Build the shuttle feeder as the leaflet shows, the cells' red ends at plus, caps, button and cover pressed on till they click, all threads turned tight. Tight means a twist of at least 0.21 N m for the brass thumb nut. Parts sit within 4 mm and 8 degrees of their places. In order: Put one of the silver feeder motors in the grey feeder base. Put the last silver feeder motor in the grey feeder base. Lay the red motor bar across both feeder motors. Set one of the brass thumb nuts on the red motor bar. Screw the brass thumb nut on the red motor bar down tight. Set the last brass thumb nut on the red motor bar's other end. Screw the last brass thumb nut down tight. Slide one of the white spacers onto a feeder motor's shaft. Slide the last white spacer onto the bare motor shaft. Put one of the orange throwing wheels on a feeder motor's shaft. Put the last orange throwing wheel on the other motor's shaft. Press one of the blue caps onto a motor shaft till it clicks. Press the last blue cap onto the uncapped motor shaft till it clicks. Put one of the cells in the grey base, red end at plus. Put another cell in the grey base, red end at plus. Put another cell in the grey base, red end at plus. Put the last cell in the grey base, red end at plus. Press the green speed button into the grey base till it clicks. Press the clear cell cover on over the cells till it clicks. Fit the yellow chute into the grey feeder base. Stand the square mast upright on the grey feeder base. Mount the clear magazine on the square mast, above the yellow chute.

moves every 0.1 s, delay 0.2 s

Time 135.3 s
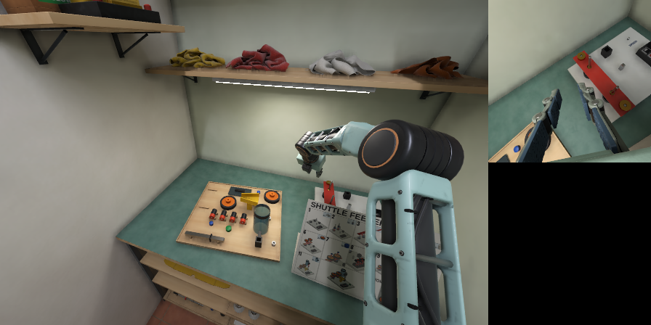C534 R580629418540579546575500434034e559536308

R458502462497512502500
R459505462497512502500e480490492
R460508461498511502500e482492492
R463510459498511502500e482493493
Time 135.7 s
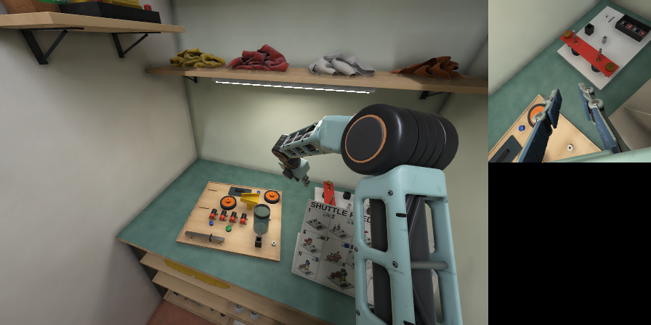C534 R561629402545581537563500422034e547528303

R463513458498511502500e482495494
R464517458498510502500e483497497
R467522459498510501500e484500500
R472529462498509501500
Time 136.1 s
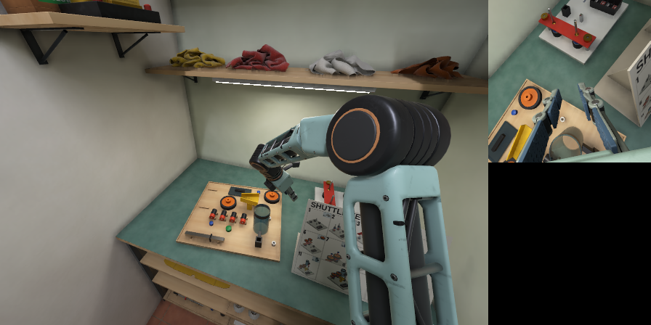C534 R545633385548583529550501413034e539524299

R475536464498508502500
R482542470498507502500
R487547476499506501500
R491549485
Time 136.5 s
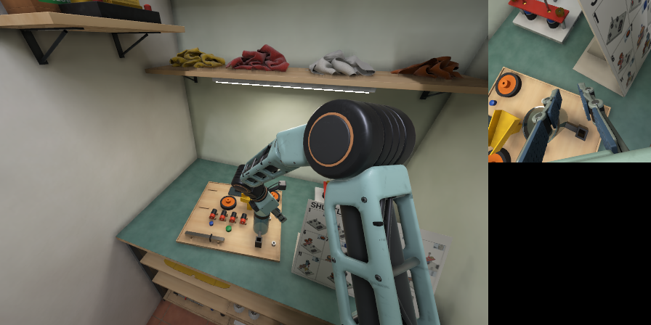C534 R533647368550584521538500408034e532525300

R495545491500501501500
R498535495
R499522498
R499510500
